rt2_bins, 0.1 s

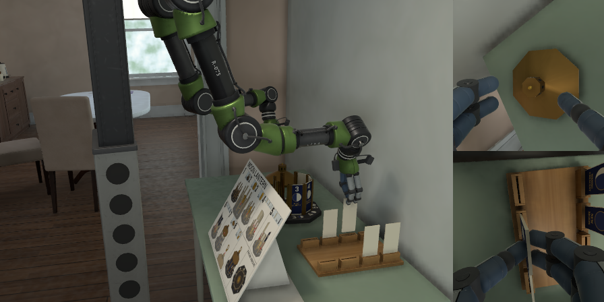R 577 -205 161, 11 -12 -99, -11 -99 11, 0, tips 0 -8 144, 12 7 146, -12 6 147. L 598 362 179, 48 13 -87, -60 -67 -43, 59, tips 0 39 145, 12 -38 146, -12 -38 146. Base. Camera -138 -1228 682, 28 92 -29, 95 -30 -2

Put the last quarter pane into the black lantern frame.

0 129 138 140 126 126 126 255 128 128 128 128 128 128 128 128 128 128 128 128 128 128 128 135 128 128 128 128 128 128 128 128 128 128 128 128
